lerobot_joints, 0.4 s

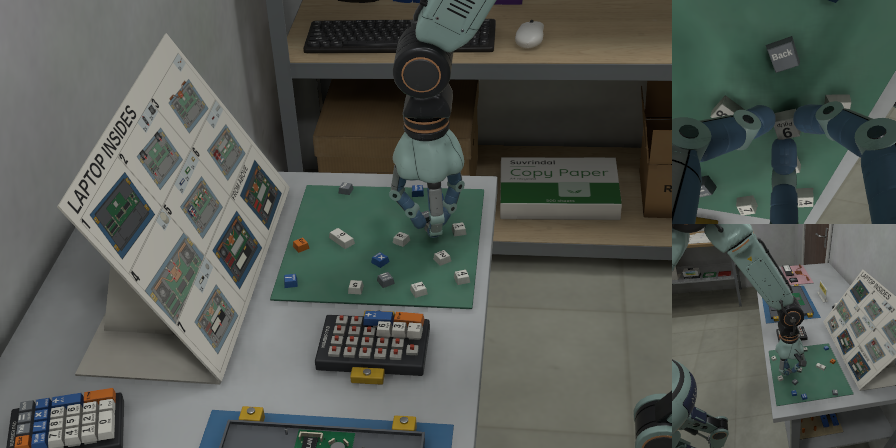R joints 1 29 114 0 30 -165, 433 -8 33, 0 0 -100, -96 28 0, 16, tips 0 -16 146, 14 8 146, -14 8 146. Torso joints 290. Base. Camera 338 1250 960, 14 -80 -59, -99 -12 -8
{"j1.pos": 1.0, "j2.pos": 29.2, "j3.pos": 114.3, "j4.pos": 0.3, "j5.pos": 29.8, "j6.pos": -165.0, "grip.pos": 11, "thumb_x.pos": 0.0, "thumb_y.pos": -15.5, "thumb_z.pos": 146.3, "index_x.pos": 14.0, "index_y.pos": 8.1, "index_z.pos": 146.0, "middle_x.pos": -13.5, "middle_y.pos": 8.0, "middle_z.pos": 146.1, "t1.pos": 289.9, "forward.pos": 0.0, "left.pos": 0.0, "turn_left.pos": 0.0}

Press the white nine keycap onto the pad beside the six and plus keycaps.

{"j1.pos": 0.2, "j2.pos": 27.5, "j3.pos": 114.3, "j4.pos": 0.3, "j5.pos": 31.1, "j6.pos": -161.2, "grip.pos": 1, "thumb_x.pos": 0.0, "thumb_y.pos": -13.1, "thumb_z.pos": 145.1, "index_x.pos": 12.0, "index_y.pos": 6.6, "index_z.pos": 145.0, "middle_x.pos": -10.7, "middle_y.pos": 6.4, "middle_z.pos": 145.0, "t1.pos": 289.8, "forward.pos": 0.2, "left.pos": 0.0, "turn_left.pos": 0.0}
